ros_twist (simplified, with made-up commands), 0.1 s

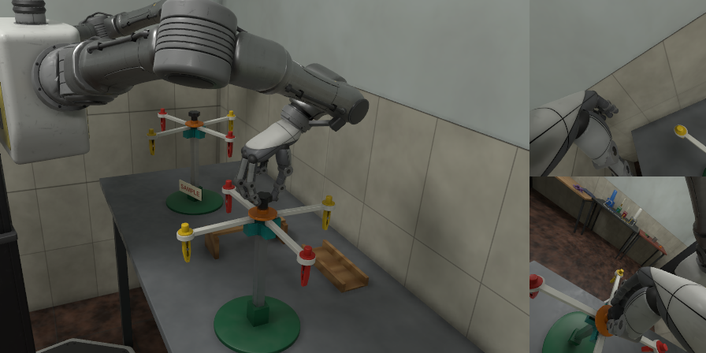R 322 -517 312, 0 0 -100, -97 26 0, 25, tips 15 29 134, 25 68 135, 7 72 136, -11 43 65. L 659 230 432, 0 0 -100, -100 0 0, 104, tips 9 10 133, 25 -112 135, 7 -113 135, -11 -113 131. Base. Camera -199 -1175 705, 57 72 -39, 80 -60 5

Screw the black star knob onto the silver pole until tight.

right_twist: {linear: {x: 0.000, y: 0.000, z: 0.000}, angular: {x: -0.05, y: -0.06, z: -2.12}}
right_gripper: {position: 0.010}
right_thumb: {thumb_x: 0.000, thumb_y: 0.000, thumb_z: 0.000}
right_index: {index_x: 0.000, index_y: 0.000, index_z: 0.000}
right_middle: {middle_x: 0.000, middle_y: 0.000, middle_z: 0.000}
right_ring: {ring_x: 0.000, ring_y: 0.000, ring_z: 0.000}
left_twist: {linear: {x: 0.000, y: 0.000, z: 0.000}, angular: {x: 0.00, y: 0.00, z: 0.00}}
left_gripper: {position: 0.104}
left_thumb: {thumb_x: 0.000, thumb_y: 0.000, thumb_z: 0.000}
left_index: {index_x: 0.000, index_y: 0.000, index_z: 0.000}
left_middle: {middle_x: 0.000, middle_y: 0.000, middle_z: 0.000}
left_ring: {ring_x: 0.000, ring_y: 0.000, ring_z: 0.000}
cmd_vel: {linear: {x: 0.000, y: 0.000}, angular: {z: 0.00}}
